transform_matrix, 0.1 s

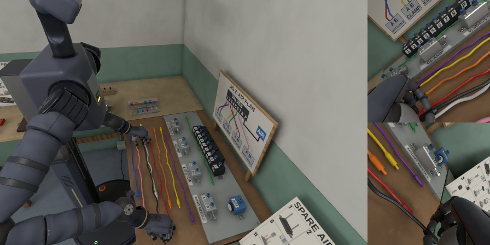R 326 -467 46, 8 -33 -94, 99 9 6, 1, tips 18 34 106, 18 57 108, 6 43 67, -10 41 60, -22 40 55. L 281 36 43, 13 1 -99, -99 -10 -13, 2, tips 18 -34 107, 18 -56 109, 7 -45 63, -10 -41 57, -22 -41 51. Base. Camera 304 -762 843, 19 75 -63, 98 -21 4
right matrix: -0.062 0.995 0.083 0.326 0.939 0.087 -0.333 -0.467 -0.338 0.058 -0.939 0.046; gripper: 0.001; thumb: 0.018 0.034 0.106; index: 0.018 0.057 0.108; middle: 0.006 0.043 0.067; ring: -0.010 0.041 0.060; little: -0.022 0.040 0.055
left matrix: 0.097 -0.987 0.130 0.281 -0.995 -0.097 0.012 0.036 0.001 -0.131 -0.991 0.043; gripper: 0.002; thumb: 0.018 -0.034 0.107; index: 0.018 -0.056 0.109; middle: 0.007 -0.045 0.063; ring: -0.010 -0.041 0.057; little: -0.022 -0.041 0.051
base: 0.000 0.000 0.000

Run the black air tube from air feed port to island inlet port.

right matrix: -0.051 0.992 0.113 0.348 0.938 0.087 -0.335 -0.423 -0.342 0.089 -0.935 0.056; gripper: 0.000; thumb: 0.018 0.037 0.105; index: 0.019 0.054 0.106; middle: 0.006 0.043 0.068; little: -0.021 0.040 0.055
left matrix: 0.098 -0.984 0.150 0.309 -0.995 -0.097 0.014 0.081 0.001 -0.151 -0.989 0.048; gripper: 0.000; thumb: 0.018 -0.040 0.103; index: 0.019 -0.049 0.106; ring: -0.011 -0.043 0.056; little: -0.021 -0.041 0.051
